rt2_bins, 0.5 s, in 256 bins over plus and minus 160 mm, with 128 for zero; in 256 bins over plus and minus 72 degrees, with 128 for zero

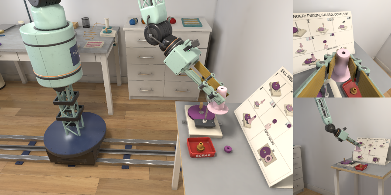R 888 -540 1013, 71 -44 -55, -53 -85 0, 37. Camera 646 -1202 1457, -4 82 -58, 100 5 0

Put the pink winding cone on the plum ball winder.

0 113 170 128 127 128 131 255
